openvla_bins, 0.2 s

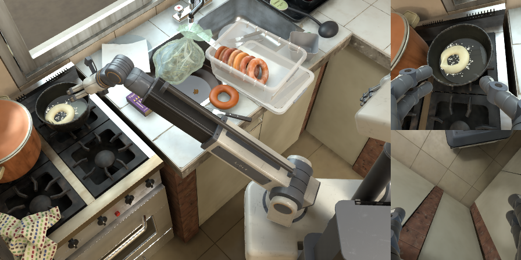R 696 -101 1552, 3 56 83, -99 -11 11, 126, tips 0 -75 146, 12 74 147, -12 74 147. L -366 -124 1372, -63 19 76, 67 -36 65, 60, tips 0 39 145, 12 -38 146, -12 -38 147. Camera 2146, -3 -56 -83

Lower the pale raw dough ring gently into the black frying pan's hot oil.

done
